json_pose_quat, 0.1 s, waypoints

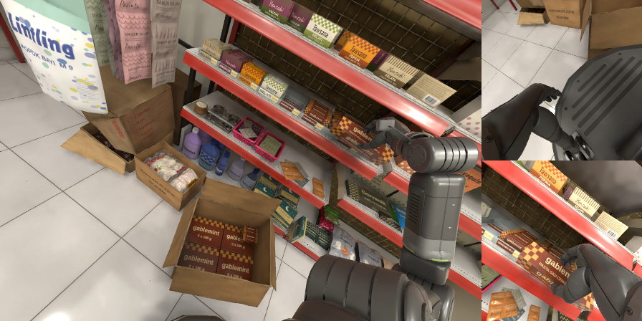R 239 -711 842, 25 -46 -85, 32 -79 52, 38, tips 16 21 124, 23 75 125, 7 74 125, -10 43 56, -22 42 51. L 170 131 305, -35 -13 -93, -91 28 31, 96, tips 15 12 123, 21 -106 124, 4 -106 125, -13 -107 122, -28 -104 102. Base. Head -48 29. Camera 286 -70 1048, 30 -65 -70, -66 -67 34
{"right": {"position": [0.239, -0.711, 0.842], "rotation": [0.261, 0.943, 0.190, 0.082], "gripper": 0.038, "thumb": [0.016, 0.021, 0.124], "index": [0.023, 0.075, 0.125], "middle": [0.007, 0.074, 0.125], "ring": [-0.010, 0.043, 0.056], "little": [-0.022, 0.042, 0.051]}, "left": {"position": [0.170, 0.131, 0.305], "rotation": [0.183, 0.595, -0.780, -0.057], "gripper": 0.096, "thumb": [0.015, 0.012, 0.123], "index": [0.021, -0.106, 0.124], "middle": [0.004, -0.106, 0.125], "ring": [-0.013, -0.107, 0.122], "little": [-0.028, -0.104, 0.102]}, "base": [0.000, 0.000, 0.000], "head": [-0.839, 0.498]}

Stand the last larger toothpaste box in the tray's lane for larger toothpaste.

{"right": {"position": [0.245, -0.731, 0.841], "rotation": [0.259, 0.942, 0.196, 0.082], "gripper": 0.023, "thumb": [0.019, 0.058, 0.110], "index": [0.021, 0.052, 0.119], "middle": [0.006, 0.055, 0.118], "ring": [-0.010, 0.043, 0.055], "little": [-0.021, 0.042, 0.051]}, "left": {"position": [0.170, 0.131, 0.304]}, "head": [-0.834, 0.501]}
